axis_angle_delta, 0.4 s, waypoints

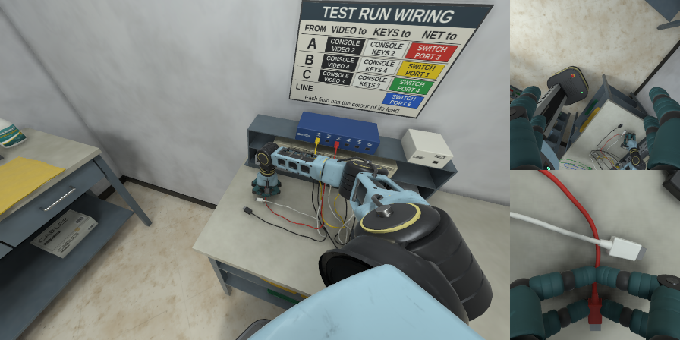R 479 -395 0, -3 2 -100, 64 77 0, 0, tips 19 -5 109, 19 6 109, -19 12 107, -19 -12 107. L 501 277 574, 0 0 -100, 91 -43 0, 112, tips 19 66 131, 19 -66 131, -19 -66 131, -19 66 131. Base. Head -38 45. Camera 118 -51 646, 56 -44 -71, -62 -79 0

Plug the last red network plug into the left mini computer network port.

right position: -0.2 -0.3 16.6; rotation: 0.70 0.68 0.20 0.1; thumb: 0.0 1.1 -1.0; index: 0.0 -1.8 -1.6; middle: 0.0 -1.5 -1.2; ring: 0.0 1.5 -1.3
left position: -0.1 0.0 0.0
base: 0.0 0.0 0.0
